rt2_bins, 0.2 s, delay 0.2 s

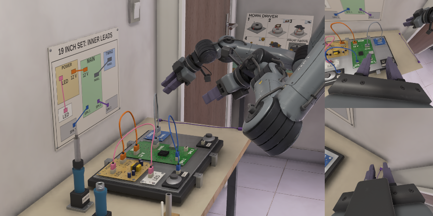R 663 -374 160, 72 -2 -70, 42 -78 45, 25. L 424 -46 234, 71 -38 -60, -47 -88 1, 43. Base. Camera 168 1344 645, 27 -91 -30, -96 -29 0

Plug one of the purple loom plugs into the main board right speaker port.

0 137 109 113 163 131 91 188 134 112 98 125 123 152 139 128 128 128
